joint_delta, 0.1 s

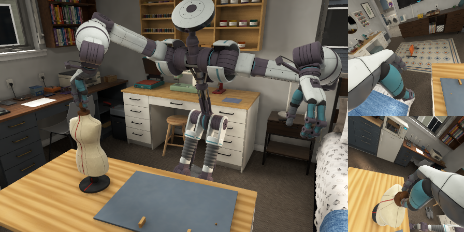R joints 136 20 -121 82 -78 108 -27, 758 -142 429, 2 1 -100, -20 -98 -1, 22, tips 20 34 153, 34 77 155, 9 76 154. L joints 135 107 -98 114 69 -77 54, 503 689 429, 16 -17 -97, -73 -69 0, 76, tips 21 -10 154, 30 -106 155, 6 -106 155. Torso joints 514. Camera 1344 821 754, -74 -57 -35, -60 80 -2

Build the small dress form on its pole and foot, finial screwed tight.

R477467486385644562701485t504515497i499492498m500495498 L501500502501501498501501t500500500i500500500m500500500
